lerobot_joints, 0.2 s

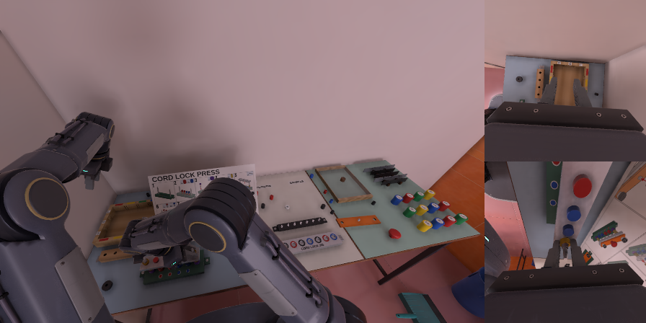R joints -59 63 -3 83 -29 74 -31, 349 109 101, 12 -45 -88, 97 26 0, 18. L joints -13 33 -26 64 -34 79 86, 550 411 304, 0 47 -88, 100 0 0, 30. Torso joints 493. Base. Camera 57 -13 735, 76 -14 -64, -18 -98 0
{"right_j1.pos": -58.5, "right_j2.pos": 63.2, "right_j3.pos": -2.7, "right_j4.pos": 82.8, "right_j5.pos": -28.9, "right_j6.pos": 74.5, "right_j7.pos": -31.4, "right_grip.pos": 17, "left_j1.pos": -12.9, "left_j2.pos": 33.2, "left_j3.pos": -26.0, "left_j4.pos": 63.7, "left_j5.pos": -34.4, "left_j6.pos": 79.5, "left_j7.pos": 86.1, "left_grip.pos": 27, "t1.pos": 493.1, "forward.pos": 0.0, "left.pos": 0.0, "turn_left.pos": 0.0}

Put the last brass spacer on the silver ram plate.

{"right_j1.pos": -58.4, "right_j2.pos": 63.1, "right_j3.pos": -2.7, "right_j4.pos": 82.9, "right_j5.pos": -29.0, "right_j6.pos": 74.5, "right_j7.pos": -31.5, "right_grip.pos": 28, "left_j1.pos": -12.9, "left_j2.pos": 33.2, "left_j3.pos": -26.0, "left_j4.pos": 63.6, "left_j5.pos": -34.4, "left_j6.pos": 79.5, "left_j7.pos": 86.0, "left_grip.pos": 27, "t1.pos": 493.1, "forward.pos": 0.1, "left.pos": 0.0, "turn_left.pos": 0.0}
